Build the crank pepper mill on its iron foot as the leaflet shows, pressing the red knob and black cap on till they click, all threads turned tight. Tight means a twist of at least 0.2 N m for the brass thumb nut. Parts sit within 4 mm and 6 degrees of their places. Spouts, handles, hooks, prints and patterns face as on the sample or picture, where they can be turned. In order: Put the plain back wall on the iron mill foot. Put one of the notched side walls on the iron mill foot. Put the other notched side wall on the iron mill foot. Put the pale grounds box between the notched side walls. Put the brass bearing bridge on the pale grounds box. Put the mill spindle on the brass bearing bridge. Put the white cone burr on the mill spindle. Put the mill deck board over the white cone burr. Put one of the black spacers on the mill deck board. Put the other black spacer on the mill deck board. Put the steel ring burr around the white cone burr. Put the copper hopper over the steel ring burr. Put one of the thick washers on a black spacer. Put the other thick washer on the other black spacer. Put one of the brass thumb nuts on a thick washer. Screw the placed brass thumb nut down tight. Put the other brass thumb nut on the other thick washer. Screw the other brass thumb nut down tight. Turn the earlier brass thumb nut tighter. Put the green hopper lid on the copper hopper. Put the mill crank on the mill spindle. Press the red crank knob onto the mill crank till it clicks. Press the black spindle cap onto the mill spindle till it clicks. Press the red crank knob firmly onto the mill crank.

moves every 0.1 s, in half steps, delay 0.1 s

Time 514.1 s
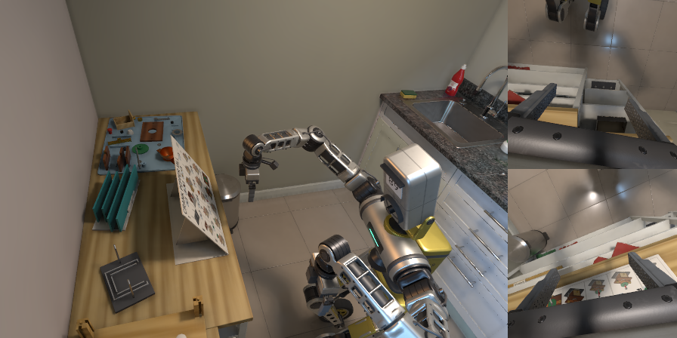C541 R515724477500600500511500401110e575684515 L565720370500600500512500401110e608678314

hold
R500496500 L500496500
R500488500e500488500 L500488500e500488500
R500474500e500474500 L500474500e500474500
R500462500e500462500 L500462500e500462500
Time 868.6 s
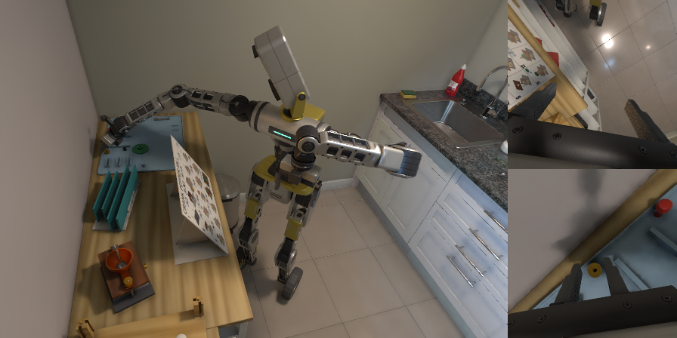C541 R340753565442579519531500595036e435681576 L548679428500600500586500449110e619638428

R500510500
R502520500
R502526500
R500524500
R500518500
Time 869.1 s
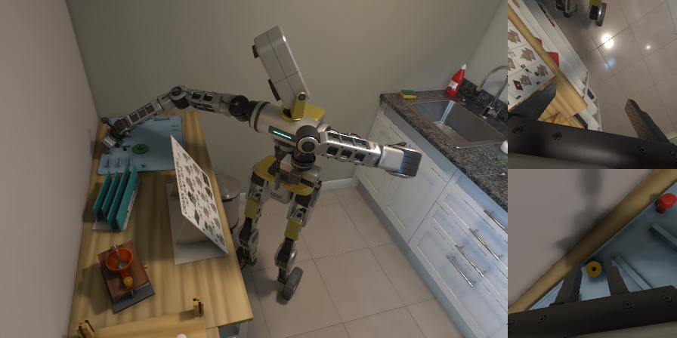C541 R341756565442579519531500595036e435683575 L548679428500600500586500449110e619638428

R500512500
R500506502
hold
R500500500
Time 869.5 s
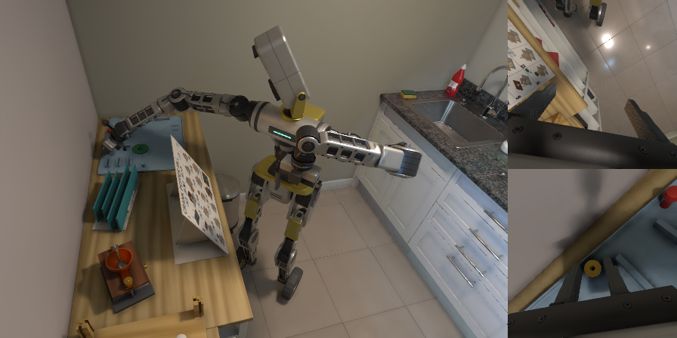C541 R341759566442579519531500595036e435684574 L548679428500600500586500449110e619638428

R500500500500500500486
hold
hold
hold
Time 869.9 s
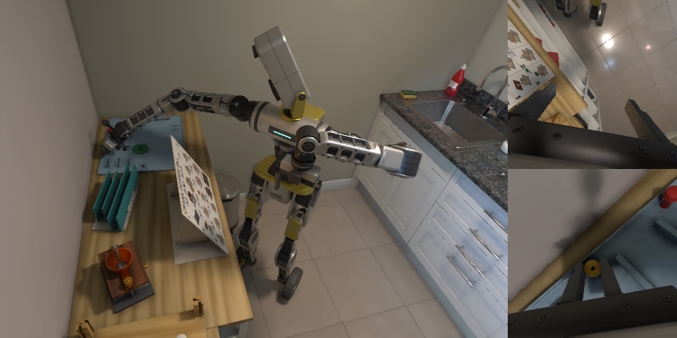C541 R341759566442579519531500595025e435684574 L548679428500600500586500449110e619638428

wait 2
R500480500
R502458496
R514434481
R527424464
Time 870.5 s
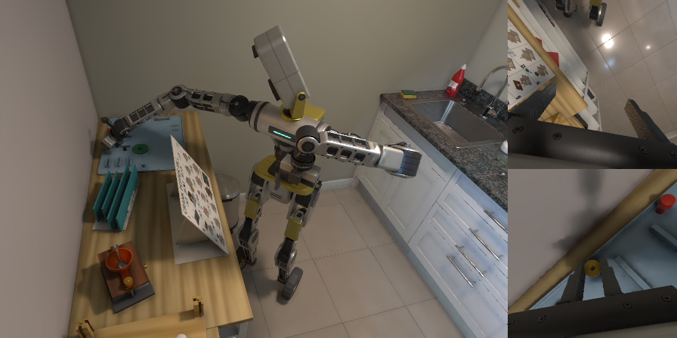C541 R341754565442579520532500595025e435682576 L548679428500600500586500449110e619638428

R536420451
R541426445
R537436447
R530448456
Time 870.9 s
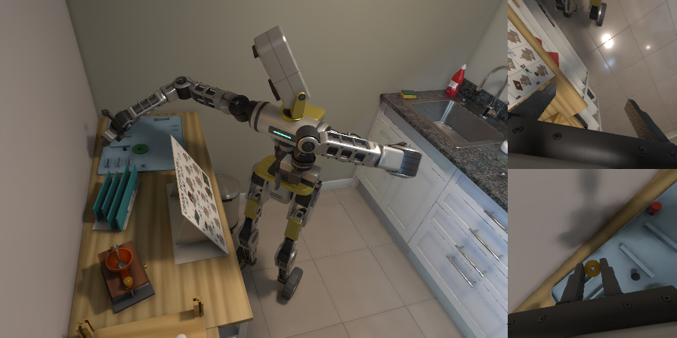C541 R349737555442579519531500595025e438674582 L548679428500600500586500449110e619638428

R518470475
R507490491
hold
hold
hold
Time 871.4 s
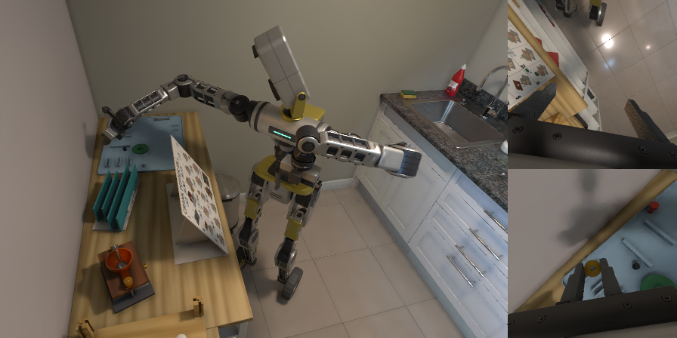C541 R352732550442579519532500595025e439672584 L548679428500600500586500449110e619638428

B500500501
B500500507
B500500518
B500500532
R500498496 L502500498 B500500545
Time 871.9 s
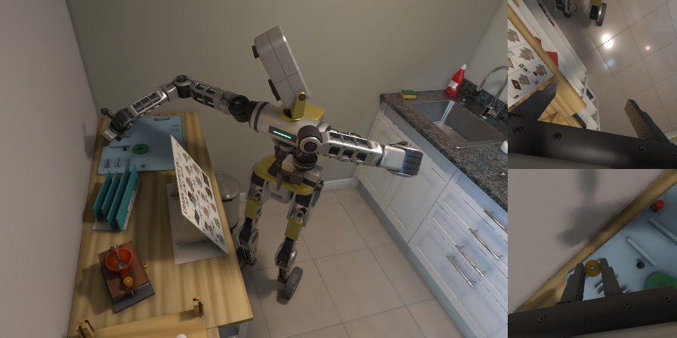C541 R352732545442579518529500596025e437672581 L550679428500600500587500451110e621638429

B500500556
R501500496 L502500500 B500500564
R500500498500500502500 L502500500 B500500571
R501500498 B500500575
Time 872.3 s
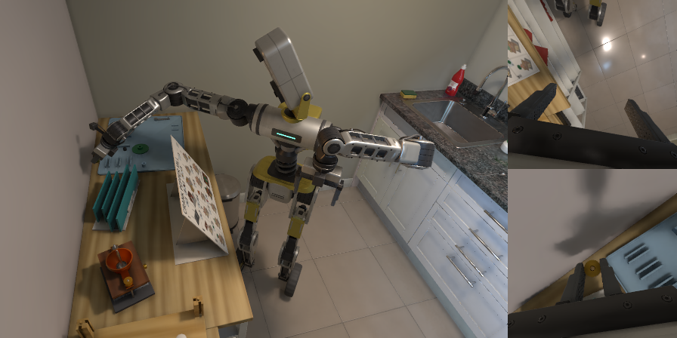C541 R352732512439579509514500599025e431673561 L566679428500600500594500465110e636638441

B500500577
B500500576
B500500573
B500500567
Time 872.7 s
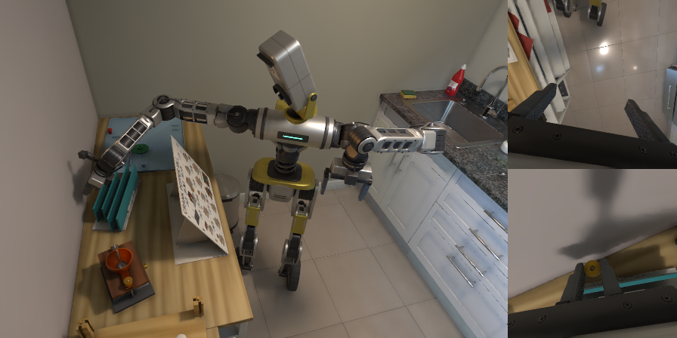C541 R361732466439579495491500600025e427673532 L589679433500600500599500487110e654638461

B500500558
B500500548
R499500502 B500500537
B500500524
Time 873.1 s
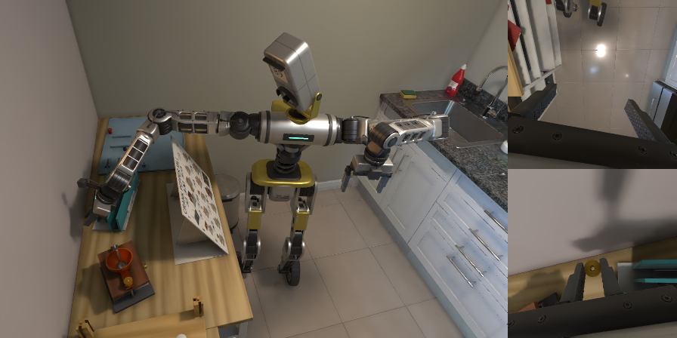C541 R375732432440579484474500597025e428673509 L605679440500600500600500505110e665638479

R497500503 L497500500 B500500510
R496500505
hold
hold
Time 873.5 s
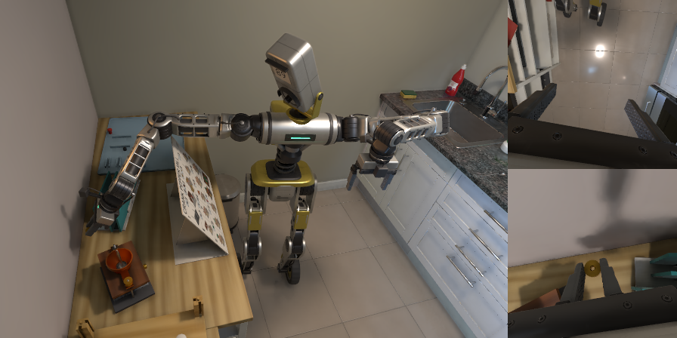C541 R379732425441579481470500595025e429672503 L609679442500600500600500509110e667638483

L501500498
hold
hold
R505496497500488500500
